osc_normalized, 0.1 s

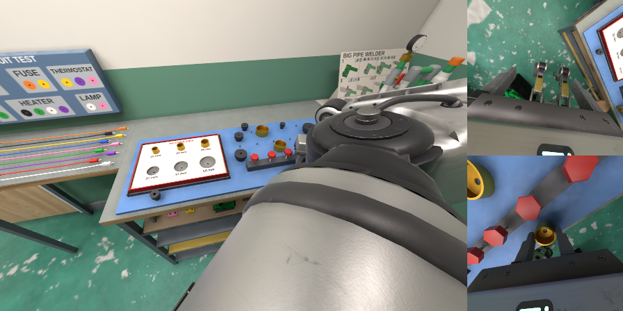R 97 -490 800, 0 0 -100, -91 -42 0, 40. L 360 136 1057, 0 0 -100, 0 -100 0, 110. Base. Head -53 46. Camera 88 -65 1215, 42 -56 -72, -80 -60 0

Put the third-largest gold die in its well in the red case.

[0.000, 0.000, 0.000, 0.000, 0.000, 0.000, 1.00, 0.000, 0.000, 0.000, 0.000, 0.000, 0.000, -1.00, 0.000, 0.000, 0.000, 0.000, 0.000]
